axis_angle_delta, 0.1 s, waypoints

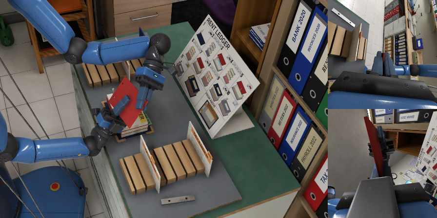R 476 -8 231, 59 34 73, 72 18 -67, 8. L 522 -63 266, -26 -82 -50, -72 -18 67, 8. Base. Camera 531 -982 1309, 5 66 -75, 100 -1 5

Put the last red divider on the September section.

right position: 0.1 -0.3 0.0; rotation: 0.93 -0.02 -0.36 0.1; gripper: 0.0
left position: 0.2 -0.3 0.0; rotation: -0.08 -0.98 0.19 0.4; gripper: 2.2
base: 0.0 0.0 0.0
